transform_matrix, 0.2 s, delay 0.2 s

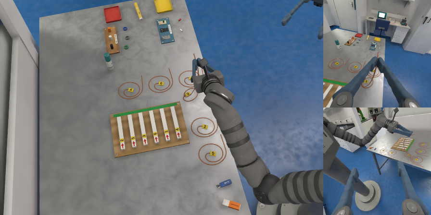R 349 -306 286, 17 89 -43, 98 -21 -6, 124. L 661 -62 228, 58 -72 -38, -78 -63 0, 0. Camera 340 752 1326, 28 -45 -85, -91 -42 -8
right matrix: 0.144 0.976 0.165 0.349 0.406 -0.211 0.889 -0.306 0.902 -0.061 -0.427 0.286; gripper: 0.124
left matrix: 0.237 -0.777 0.584 0.661 -0.293 -0.630 -0.719 -0.062 0.926 0.000 -0.377 0.228; gripper: 0.000

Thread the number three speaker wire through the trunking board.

left matrix: 0.141 -0.771 0.621 0.686 -0.168 -0.637 -0.752 -0.056 0.976 0.002 -0.219 0.341
